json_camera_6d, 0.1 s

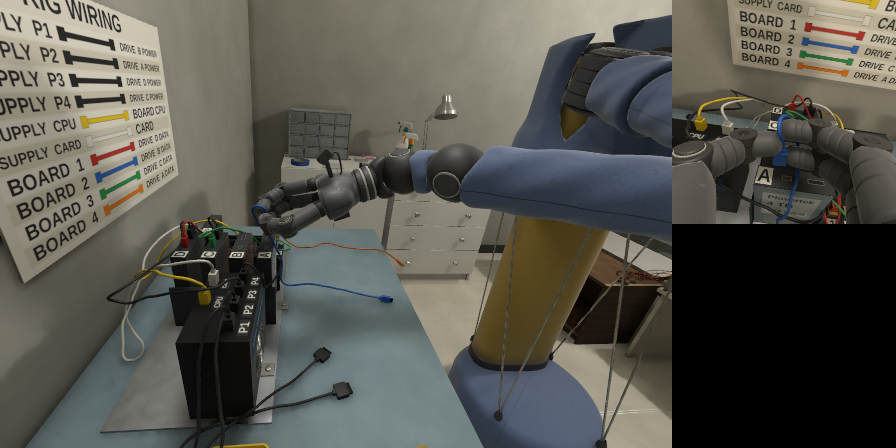R -133 -10 527, -95 31 1, -15 -48 86, 0, tips 0 -13 158, 15 5 158, -15 12 161. Base. Camera 1231, 7 -91 -41
{"arm": {"position": [-0.133, -0.010, 0.527], "rotation": [-0.272, -0.820, -0.503, -0.150, -0.481, 0.864], "gripper": 0.000, "thumb": [0.000, -0.013, 0.158], "index": [0.015, 0.005, 0.158], "middle": [-0.015, 0.012, 0.161]}, "base": [0.000, 0.000, 0.000]}

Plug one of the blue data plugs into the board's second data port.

{"arm": {"position": [-0.142, 0.005, 0.547], "rotation": [-0.254, -0.826, -0.504, -0.146, -0.482, 0.864], "gripper": 0.000, "thumb": [0.000, -0.005, 0.153], "index": [0.015, 0.002, 0.157], "middle": [-0.015, 0.002, 0.156]}, "base": [0.000, 0.000, 0.000]}
